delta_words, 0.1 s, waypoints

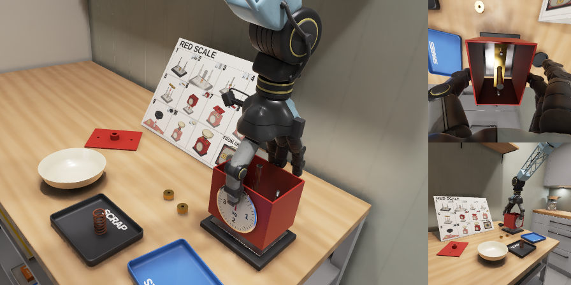R 119 374 540, 1 100 2, 69 -2 72, 104, tips 0 -67 176, 30 95 176, 0 60 178, -30 95 176. Camera 514, 5 49 87, 100 -9 0

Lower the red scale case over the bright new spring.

R down 16 tipaway 0 close 15t500523500i500500500m500467496r500500500
